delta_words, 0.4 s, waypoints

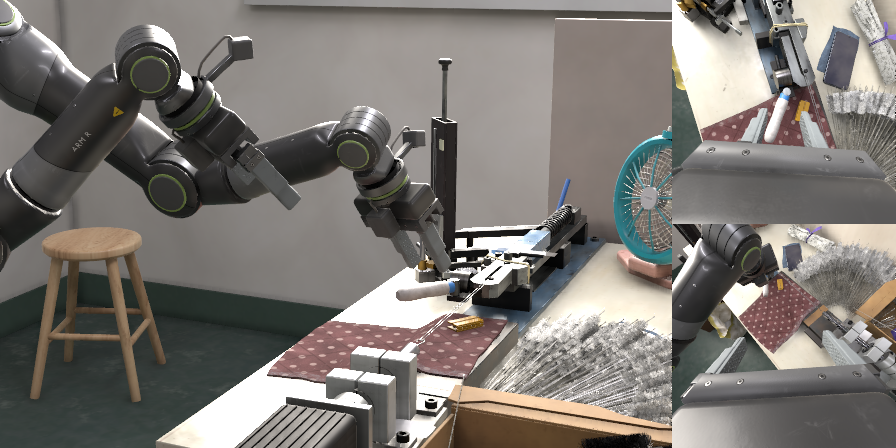R -85 276 1296, 58 73 36, 47 6 -88, 110. L 122 424 1484, 44 86 27, 67 -12 -73, 47. Camera 549, 0 24 97, 100 1 0

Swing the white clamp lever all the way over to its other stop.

R left 1 tipaway 0 L left 21 down 25 away 1 tipaway 5 cw 6 tipleft 4
